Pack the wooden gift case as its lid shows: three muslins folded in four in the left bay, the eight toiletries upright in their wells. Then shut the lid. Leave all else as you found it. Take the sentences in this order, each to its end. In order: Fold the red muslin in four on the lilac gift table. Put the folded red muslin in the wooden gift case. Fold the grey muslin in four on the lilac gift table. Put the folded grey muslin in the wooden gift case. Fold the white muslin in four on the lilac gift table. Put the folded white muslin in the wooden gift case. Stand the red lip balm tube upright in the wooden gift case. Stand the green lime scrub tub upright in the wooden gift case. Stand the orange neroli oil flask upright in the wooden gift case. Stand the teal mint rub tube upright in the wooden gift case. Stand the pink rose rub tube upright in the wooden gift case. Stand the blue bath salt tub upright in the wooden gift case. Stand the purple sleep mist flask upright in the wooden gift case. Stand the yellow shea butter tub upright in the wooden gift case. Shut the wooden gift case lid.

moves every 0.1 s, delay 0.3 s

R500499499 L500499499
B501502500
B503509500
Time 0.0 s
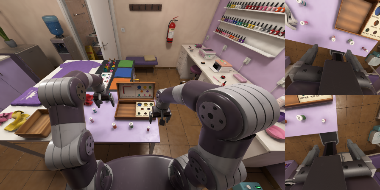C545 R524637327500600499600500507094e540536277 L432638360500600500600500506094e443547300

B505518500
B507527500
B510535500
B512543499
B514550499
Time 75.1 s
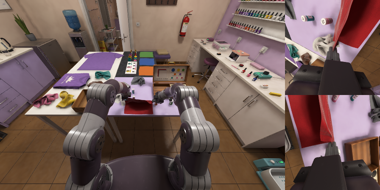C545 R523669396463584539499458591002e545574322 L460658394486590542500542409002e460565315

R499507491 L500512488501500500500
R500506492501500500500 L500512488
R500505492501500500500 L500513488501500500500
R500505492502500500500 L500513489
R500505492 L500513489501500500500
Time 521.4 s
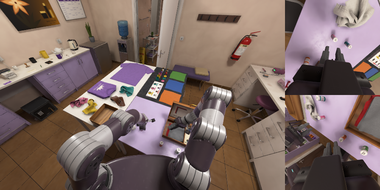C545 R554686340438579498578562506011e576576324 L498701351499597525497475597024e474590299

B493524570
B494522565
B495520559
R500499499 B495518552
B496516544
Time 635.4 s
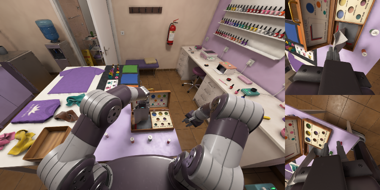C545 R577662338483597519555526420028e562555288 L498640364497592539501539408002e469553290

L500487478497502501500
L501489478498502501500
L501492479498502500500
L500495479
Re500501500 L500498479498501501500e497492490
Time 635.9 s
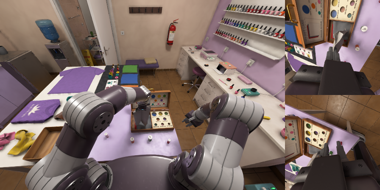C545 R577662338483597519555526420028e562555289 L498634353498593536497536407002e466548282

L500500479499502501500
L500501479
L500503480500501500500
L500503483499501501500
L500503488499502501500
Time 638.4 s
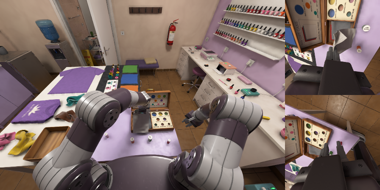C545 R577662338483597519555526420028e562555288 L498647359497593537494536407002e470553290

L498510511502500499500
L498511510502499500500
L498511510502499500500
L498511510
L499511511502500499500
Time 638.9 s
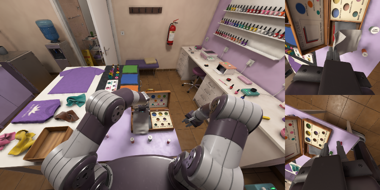C545 R577662338483597519555526420028e562555288 L498653366497592539495539408002e472558295

L499510511
L498510511502500500500
L498510511503499500500
L498510511
L498511510502500500500
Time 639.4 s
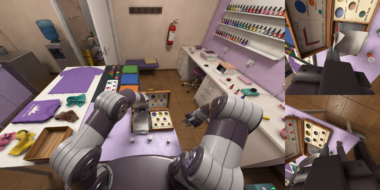C545 R577662338483597519555526420028e562555288 L497659373498591541496541409002e474563301

L499510510502500500500
L499509510502500500500
L498506507
L498504504501500499500
hold
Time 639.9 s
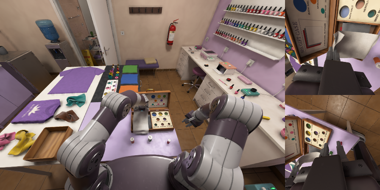C545 R577662338483597519555526420028e561555288 L497666379497590544497544410002e475569306

L499499499501500500500
hold
hold
hold
L500500501
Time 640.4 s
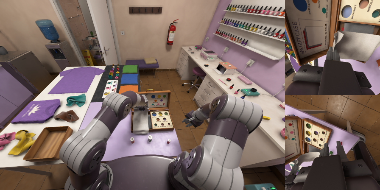C545 R577662338483597519555526420028e561555288 L497667380497589545497545411002e475570306

L501500504
L501501507500499500500
L502502509
L502502511
L503502512501500499500
L503502511
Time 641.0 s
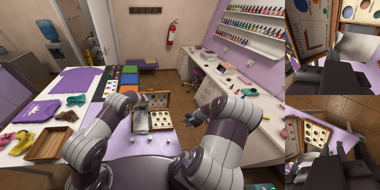C545 R577662338483597519555526420028e561555288 L498668383497589545498545411002e476572309

L502501510
L501501507500499500500
L501500505
hold
hold
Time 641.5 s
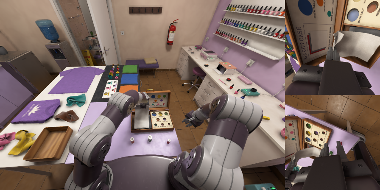C545 R577662338483597519555526420028e561555288 L499669389497589545499545411002e477576313

hold
hold
hold
hold
L499502499
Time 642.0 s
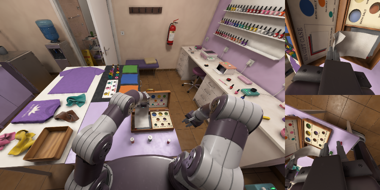C545 R577662338483597519555526420028e561555288 L500669390497589545499545411002e477577313

L499505499
L498509499501500499500
L497513498
L497514497500499499500
L498514498
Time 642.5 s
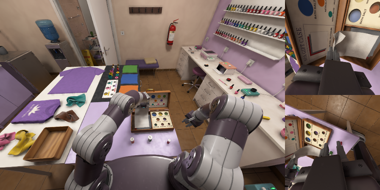C545 R577662338483597519555526420028e561555288 L500672390497589546499546411002e477578314

L497514496
L497514493501499499500
L498513491
L498512488500499500500
L499510486
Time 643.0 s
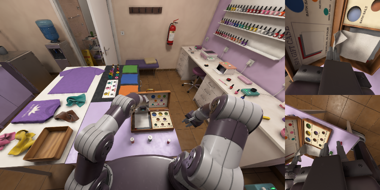C545 R577662338483597519555526420028e561555288 L499680389498589546501546411002e478583315

L499508486
L499507486
L499507485501500500500
L499506484
L499506483
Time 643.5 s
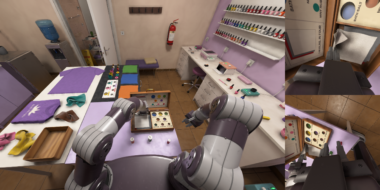C545 R577662338483597519555526420028e561555288 L498686382497589546502546411002e478586312

L500506483501500500500
L500506484
L499507485501500500500
L499507485502500500500
L499506485
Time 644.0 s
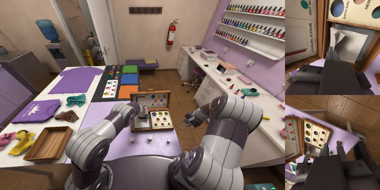C545 R577662338483597519555526420028e561555288 L499690374497588547502548412002e478588306

L499505486501500500500
L500504490501500500500
L500503493501500500500
hold
L499499498
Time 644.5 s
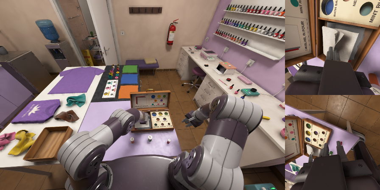C545 R577662338483597519555526420028e562555288 L499694367497587550502550413002e477591300

hold
hold
hold
L499500498501500500500
L499501497
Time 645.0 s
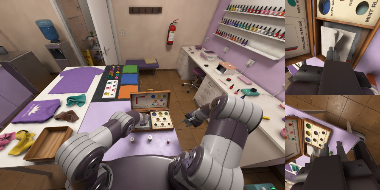C545 R577662338483597519555526420028e561555288 L499694366497587550502550413002e477591299

L498502495501500500500
L498503493502499499500
L499505492502499499500
L499505492502500500500e500505494
L499504492502500500500e500503495
L498504492502499500500e500503495
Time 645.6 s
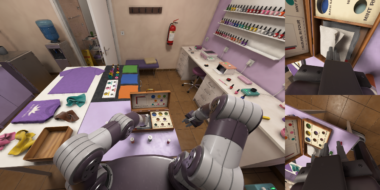C545 R577662338483597519555526420028e562555288 L499696363497585552503552415002e476594296

L498503494e500502497
L499502496501500500500e500501499
hold
hold
L499499499
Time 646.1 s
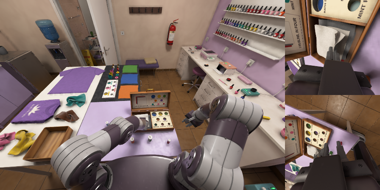C545 R577662338483597519555526420028e561555288 L498698360497584554504554416002e476595294

hold
hold
hold
L499499499501500500510
L499499499501500500507
hold
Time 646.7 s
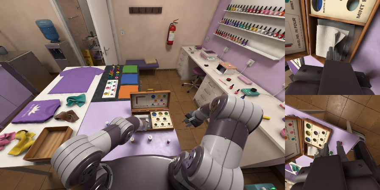C545 R577662338483597519555526420028e561555288 L498698360497584554504555416002e476595294

L499500498500500500507e502499501
L500500498501500500500e502499501
L500499498501500499505e502499500
Re500500501 L499499497e501497500
Re500501500 L499498496501500500500e501497500
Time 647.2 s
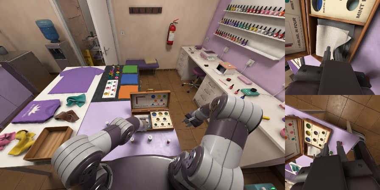C545 R577663338483597519555526420028e562556289 L498699360496583556503556417021e477596294

Re500502499 L499496493e501495498
L500493492
L500492490
L500490489500500500503
L499487488499500500500
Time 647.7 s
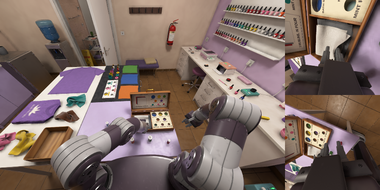C545 R577663338483597519555526420028e562556288 L499698357497583556504556417021e477594293

L499485489497500500500
L500481491496500500500
L500477492496500500500
L499475494495500499500
L499474497494500499503
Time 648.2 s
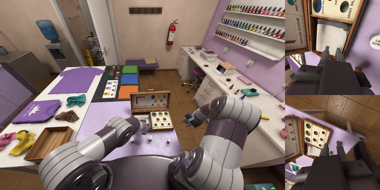C545 R577663338483597519555526420028e562556289 L499691352497584554504554416024e476585290

L498474501493500500500
L498473503493500500500
L498473506494500500500
L498474507494499500500
L498480506495499500500
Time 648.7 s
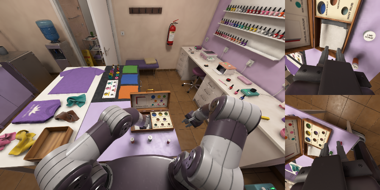C545 R577663338483597519555526420028e561556288 L499675351498590543504543410027e476569293

L498487505497500500500
L498493503
hold
hold
hold
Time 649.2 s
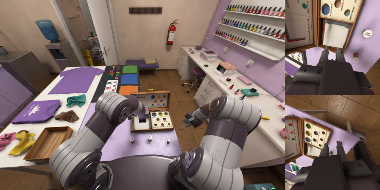C545 R577663338483597519555526420028e561556288 L498668354498593538504538407027e476560297

R496500497500498499500 L495499499499499499500
R493501495499496498503 L490499499498498499503
R488503493499493497500e498495504 L482500498496496499500e497498501
R484505491498490497500 L476500498494495498500
R483507490497488496500 L473500499494494497500
R483508490498487496503 L471501500493493497503
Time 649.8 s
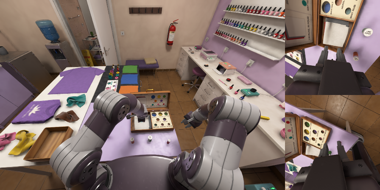C545 R575665336484597517560523424031e560556289 L494668354498594534508534406030e474559298

R484508490498487496500 L470501500493493498500
R484508490497488496500 L470501499493494498500
R485509490497488496500 L470501499493494497500
R486509490498487496504 L470501500493494497500
R488509491498487496500 L469501500493494498500
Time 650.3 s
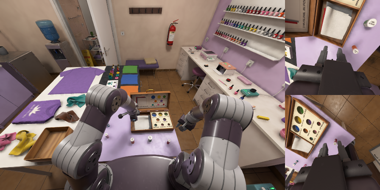C545 R565670331489599508580513441034e557556290 L477670354500598520522520404033e466557303

R489510492498488495500 L469501500494493498504
R489510492498488496500 L469502501494493498500
R490510493498488496500 L469502501493494498500
R492511493498488496500 L469502501494493499500
R493511494498490497503 L468504501496492499503
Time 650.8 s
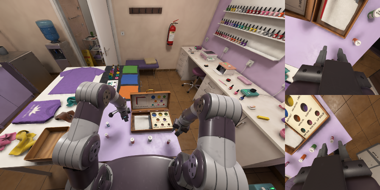C545 R560676327496600503591505459038e553558293 L462671355503600509533507406037e456558308

R493511494499491499500 L467506502497492500500
R493512494500492500500 L467510503498491502500
R494512495500493500500 L467513504500490502500
R494513496500493500500 L466516504500490502500
R494514496500493500500 L465519504499490502500
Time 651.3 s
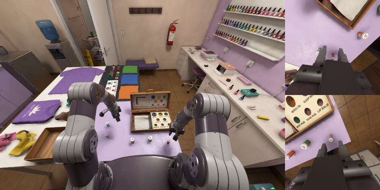C545 R556683324500600500597500477041e551561298 L444674356504600501547499412040e445562313

R495514496501493500500 L465521504500491502504
R496514495501493500500 L466522504500491502500
R497513496500494500500 L468521504500491502500
R498510497500495500500 L476516503500493502500
R500506498500497500500 L485510502500496502500
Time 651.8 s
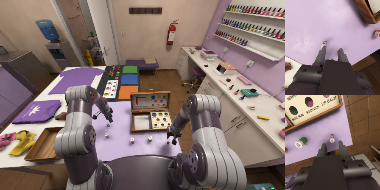C545 R553691322500600500600500491041e551567302 L425685359502600500562499422044e434572318

R501502499 L493504501
hold
hold
hold
hold
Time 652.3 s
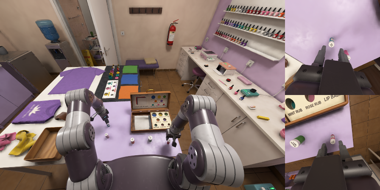C545 R553694321500600500600500496041e551569304 L417690360500600500568500426044e430577320

L501499499
R501500500 L502499499
hold
hold
hold
R501503499
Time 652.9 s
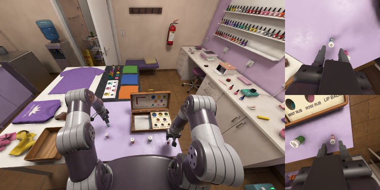C545 R553694322500600500600500496041e551570304 L418690360500600500568500426044e430577321

R501507499500499500500
R500513498e503510514 Le500501499
R500518498e503515514
R501520499e502520505 Le499500501
R501519498e501520500 Le499499503
R500514498501500500500e501515501 Le500499503
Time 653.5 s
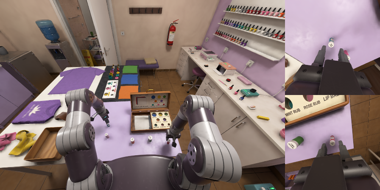C545 R553698321500600499600500496041e552574309 L418690360500600500568500426044e431577320

R500509499e501509503
R500504499e501503502 L500499499
Re501501501
hold
R500499500500500500495
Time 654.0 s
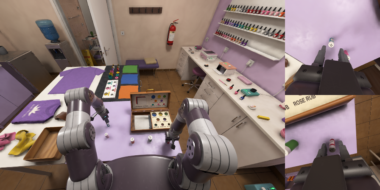C545 R554706321500600500600500496041e552580309 L418689360500600500568500426044e430575321

hold
R500499499500500500495
hold
R501499499501500500495
hold
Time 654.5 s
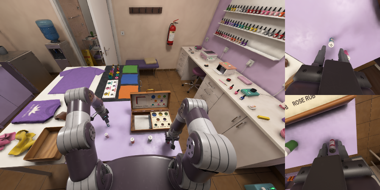C545 R554706321500600500600500496031e552580310 L418689360500600500568500426044e430575321

R500499499500500500495
hold
R500500500500500500495
hold
R500500499500500500495
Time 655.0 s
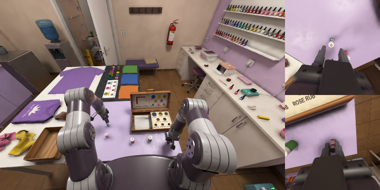C545 R554706321500600500600500496021e552580309 L418689360500600500568500426044e430575321

hold
R500500499500500500495
hold
hold
R500494499
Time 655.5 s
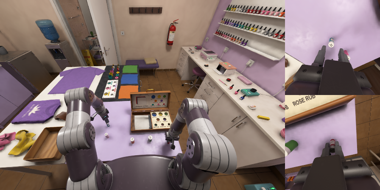C545 R554706321500600500600500496019e552580309 L418689360500600500568500426044e430575321

R500487500
R500479502500500501500
R501472505
R503469513
R505471521
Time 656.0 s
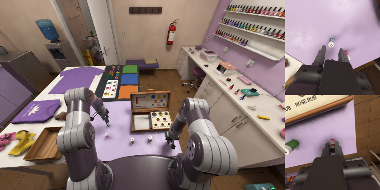C545 R553701322500600500600500496019e552575307 L418689360500600500568500426044e430575321

R506478526
R507486530
R508493533
R508497534
R508499534
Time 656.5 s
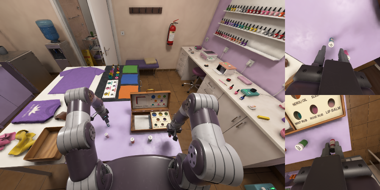C545 R555688332499600500600501496019e552567306 L418689360500600500568500426044e430576321

R507500534
R506504531
R505508527
R503509519
R502508511
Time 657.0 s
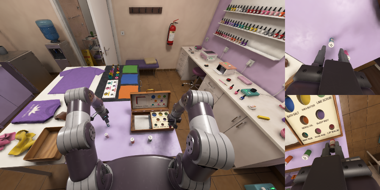C545 R559687351499600499600501496019e554573315 L418689360500600500568500426044e430575321

R501505503
hold
hold
R500499499
hold
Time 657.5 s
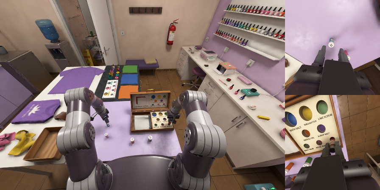C545 R560692359499600500600501496019e555578319 L418689360500600500568500426044e430575320

hold
hold
R499501499
R499503499
R499504499
R500504499
